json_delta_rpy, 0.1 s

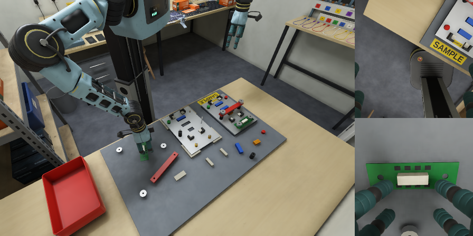R 237 -398 44, 7 6 -100, -61 80 1, 43, tips 19 -29 131, 19 30 131, -19 30 131, -19 -30 131. L 436 182 315, 0 0 -100, 0 -100 0, 112, tips 19 66 131, 19 -66 131, -19 -66 131, -19 66 131. Base. Camera 550 -733 716, -29 60 -75, 91 42 -1

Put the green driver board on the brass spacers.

{"right": {"position": {"x": -0.1, "y": 0.8, "z": -2.4}, "grip": 0.30}}
